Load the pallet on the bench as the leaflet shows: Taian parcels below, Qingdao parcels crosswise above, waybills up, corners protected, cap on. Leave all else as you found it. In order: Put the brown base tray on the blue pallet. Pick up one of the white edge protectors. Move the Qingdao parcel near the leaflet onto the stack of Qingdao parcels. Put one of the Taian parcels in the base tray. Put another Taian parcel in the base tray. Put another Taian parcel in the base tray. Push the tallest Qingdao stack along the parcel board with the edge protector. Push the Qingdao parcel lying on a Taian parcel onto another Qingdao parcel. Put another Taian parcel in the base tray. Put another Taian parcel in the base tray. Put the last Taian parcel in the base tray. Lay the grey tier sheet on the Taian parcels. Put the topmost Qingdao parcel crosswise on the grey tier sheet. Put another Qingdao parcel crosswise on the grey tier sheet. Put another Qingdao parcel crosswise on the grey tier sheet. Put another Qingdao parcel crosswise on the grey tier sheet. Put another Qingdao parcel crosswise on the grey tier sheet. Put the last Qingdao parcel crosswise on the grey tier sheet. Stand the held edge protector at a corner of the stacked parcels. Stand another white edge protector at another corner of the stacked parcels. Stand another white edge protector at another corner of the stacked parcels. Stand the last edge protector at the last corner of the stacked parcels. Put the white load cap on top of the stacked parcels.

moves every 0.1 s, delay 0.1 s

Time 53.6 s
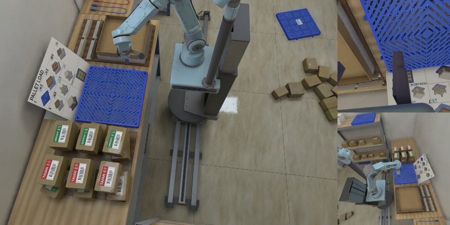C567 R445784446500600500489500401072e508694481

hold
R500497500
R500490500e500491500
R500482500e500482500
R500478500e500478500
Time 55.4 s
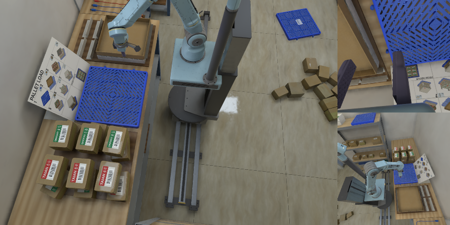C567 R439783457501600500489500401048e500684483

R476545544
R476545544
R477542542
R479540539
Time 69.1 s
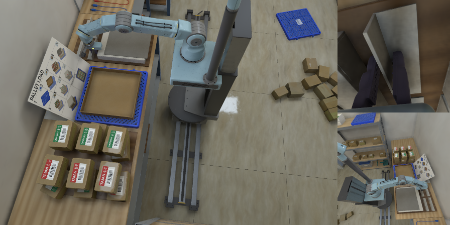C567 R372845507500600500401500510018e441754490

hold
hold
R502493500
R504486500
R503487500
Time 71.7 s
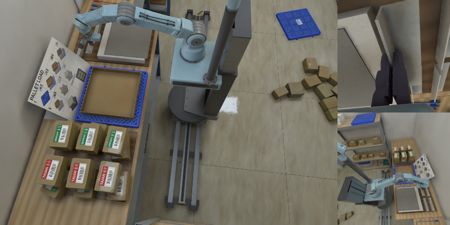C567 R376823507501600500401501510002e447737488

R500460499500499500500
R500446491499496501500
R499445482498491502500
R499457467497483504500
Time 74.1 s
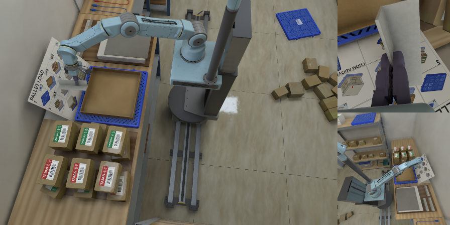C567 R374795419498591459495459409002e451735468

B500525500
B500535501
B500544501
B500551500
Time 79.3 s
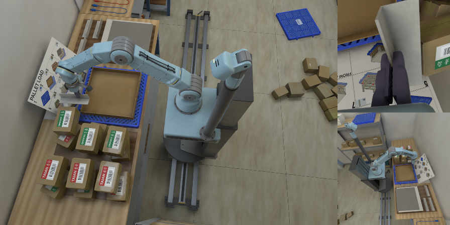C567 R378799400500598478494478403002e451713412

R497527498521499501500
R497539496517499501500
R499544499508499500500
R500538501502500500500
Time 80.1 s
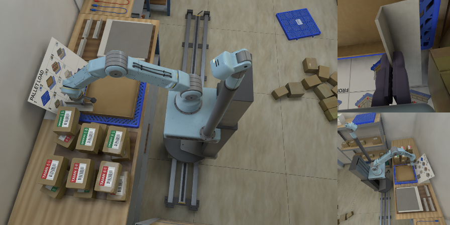C567 R377822399499600500495500400002e444723401

R500500485
R499500481
R499500482
R499500483
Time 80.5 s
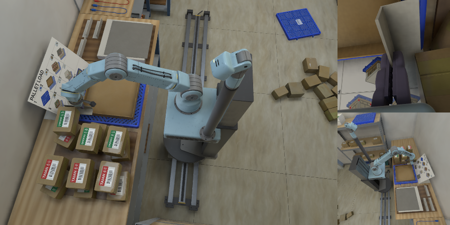C567 R377822392499600500495500400002e444724397

R499500484
R500500490
R500499495
R500495500496500500500
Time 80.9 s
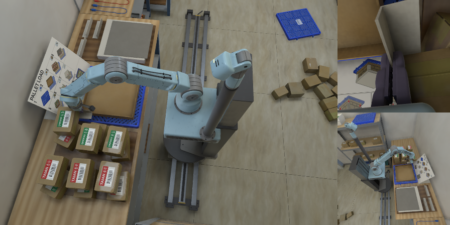C567 R377822387499600500495500400002e444724394

R500490501493500501500
R500487502494500501500
R500486500
R499491500498500500500
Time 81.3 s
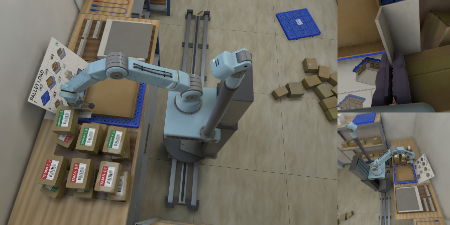C567 R377818388499600493495493400002e445722398

R500496500
hold
hold
hold
hold
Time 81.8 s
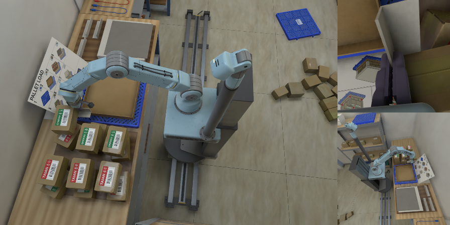C567 R377816387499600492495492400002e445721399

R500480500
R502462498499501501500
R513455488499509501500
R526463476500517500500
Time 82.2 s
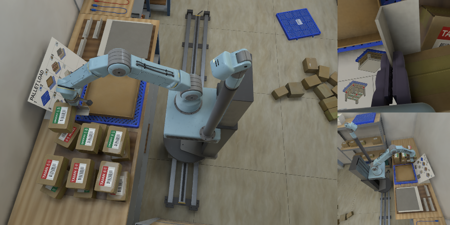C567 R378806387498600491493491401002e448717399

R536475466500523500500
R542489463500526500500
R545497461500528500500
R546499459499529500500
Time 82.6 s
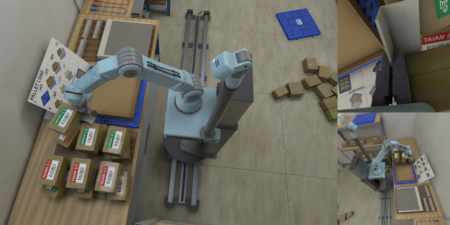C567 R394797372496600493458492410002e462703389

R546499459499530500500
R546499459500530500500
R546499459500529500500
R546499459500529500500
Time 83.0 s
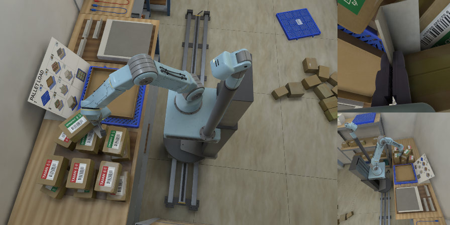C567 R414797354493600496423492437002e476695376

R545499460500529500500
R546500459500530500500
R546500459500529501500
R546500460500529500500
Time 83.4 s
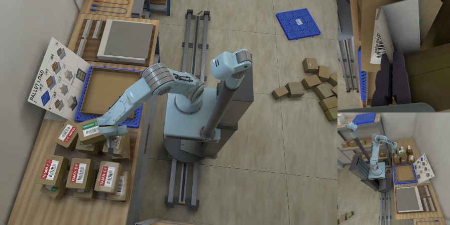C567 R434797337492600499403492477002e492691363

R545499461500528500500
R539499466500525500500
R523500480500515500500
R508500493
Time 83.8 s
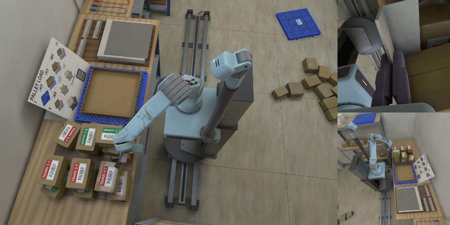C567 R452797322492600503401492515002e506691353

hold
hold
R499499500501500501500
hold
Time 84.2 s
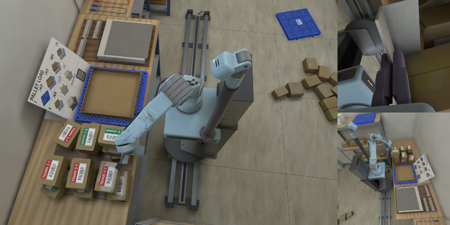C567 R452797321493600502402492516002e508691352

R500500500
R500504501
R500510502
R500511503500500499500
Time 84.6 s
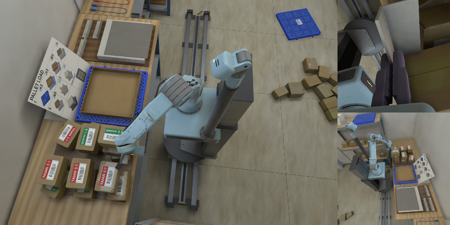C567 R452798321492600503402492516002e508692351

R499507502500500496500
R499503502500500494500
R500502501500500495500
R504501500500500497500
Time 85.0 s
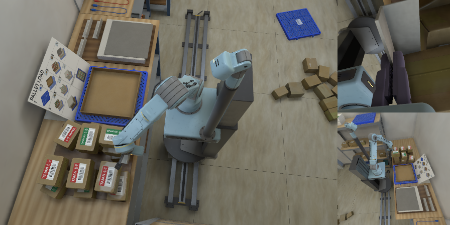C567 R452801322499600502401499516002e503693351

R512500498
R518499497
R519499497500500500500
R519500497
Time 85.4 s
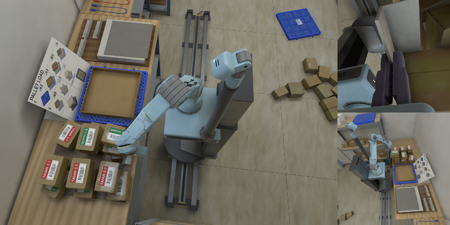C567 R458801321500600502401500516002e506692351

R518500497
R514500498
R507500499
hold
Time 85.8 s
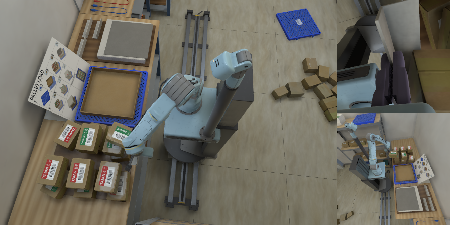C567 R464801320500600502401500516002e510691352

hold
R498500500499500500500
R495500500
R492500502499500500500
R489500502
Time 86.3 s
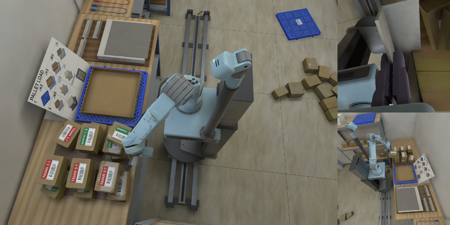C567 R463801320500600501401500516002e509691352

R487500502
R486500502
R487500502
R487500503
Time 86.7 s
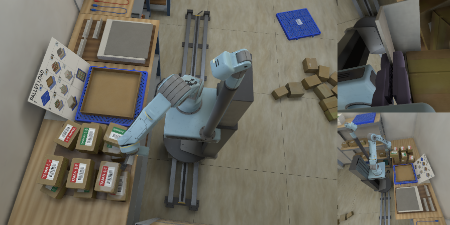C567 R458801321500600500401500517002e506692352

R487500502
R488500502
R492500501
hold
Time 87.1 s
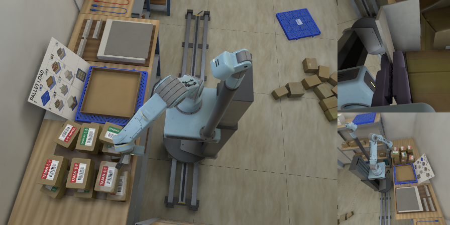C567 R453801322500600500401500517002e503693351

R499500500
hold
hold
hold
R507500499
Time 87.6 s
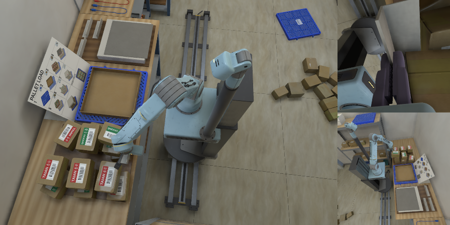C567 R452802322500600500401500517002e502693351

R513500498
R516500497
R516500498
R516500498
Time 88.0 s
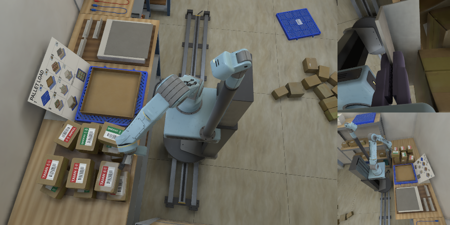C567 R457802321500600500401500516002e505692352

R516500497
R515500497
R514500498
R509500499
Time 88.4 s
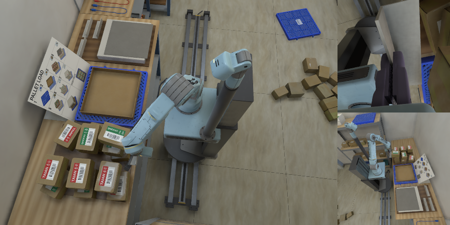C567 R465802320500600500401500516002e510691352

R503499499
hold
R500500500
R500497500
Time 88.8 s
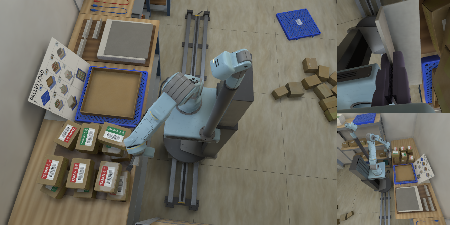C567 R466801320500600500401500516002e510690352

R500481500
R500461500
R500446500
R495444497500500501500
